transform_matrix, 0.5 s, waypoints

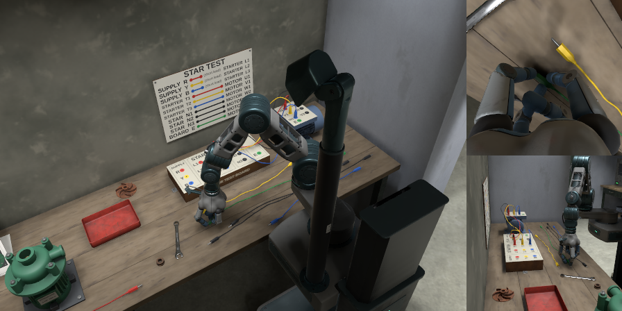R 408 278 780, 1 8 -100, -3 -100 -8, 0, tips 0 -33 158, 19 0 160, 0 -23 98, -6 0 151. Base. Camera -532 624 2006, 67 -32 -67, -49 -87 -7
matrix: 0.999 -0.031 0.011 0.408 -0.032 -0.997 0.076 0.278 0.008 -0.077 -0.997 0.780; gripper: 0.000; thumb: 0.000 -0.033 0.158; index: 0.019 0.000 0.160; middle: 0.000 -0.023 0.098; ring: -0.006 0.000 0.151
base: 0.000 0.000 0.000

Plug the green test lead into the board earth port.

matrix: 0.999 -0.033 0.001 0.408 -0.033 -0.997 0.074 0.278 -0.002 -0.074 -0.997 0.790; thumb: 0.000 -0.031 0.157; index: 0.005 0.000 0.153; middle: 0.000 -0.024 0.098; ring: 0.007 0.000 0.143
base: 0.000 0.000 0.001
